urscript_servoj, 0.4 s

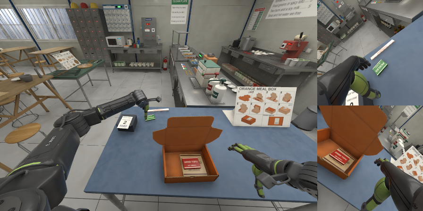R joints 41 78 -50 137 56 -62 41, 378 -247 158, -1 0 -100, 94 35 -1, 96, tips 15 -36 106, 21 130 107, 4 130 108, -13 131 104, -31 125 83. L joints 69 42 -70 83 43 -73 60, 620 270 130, -1 -1 -100, -95 -31 2, 84, tips 15 3 124, 21 -96 125, 4 -96 125, -13 -96 122, -28 -97 106. Torso joints 444. Base. Camera 106 25 627, 76 23 -61, 29 -96 0
servoj([0.7241, 1.3670, -0.8646, 2.3943, 0.9736, -1.0798, 0.7069]) # right
rq_move(0) # right
set_thumb([0.015, -0.036, 0.106]) # right
set_index([0.021, 0.130, 0.107]) # right
set_middle([0.004, 0.130, 0.108]) # right
set_ring([-0.013, 0.131, 0.104]) # right
set_little([-0.031, 0.125, 0.083]) # right
servoj([1.1976, 0.7373, -1.2279, 1.4496, 0.7570, -1.2668, 1.0425]) # left
rq_move(33) # left
set_thumb([0.015, 0.003, 0.124]) # left
set_index([0.021, -0.096, 0.125]) # left
set_middle([0.004, -0.096, 0.125]) # left
set_ring([-0.013, -0.096, 0.122]) # left
set_little([-0.028, -0.097, 0.106]) # left
set_torso([0.444])
set_base([0.000, 0.000, 0.0000])

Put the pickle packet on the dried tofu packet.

servoj([0.7228, 1.3703, -0.8644, 2.3981, 0.9727, -1.0777, 0.7098]) # right
set_thumb([0.015, -0.036, 0.107]) # right
set_index([0.021, 0.129, 0.107]) # right
set_little([-0.030, 0.125, 0.083]) # right
servoj([1.2974, 0.4771, -1.2572, 0.9653, 0.7364, -1.1967, 1.0025]) # left
set_ring([-0.013, -0.097, 0.122]) # left
set_little([-0.027, -0.097, 0.106]) # left
set_base([0.000, 0.000, 0.0001])
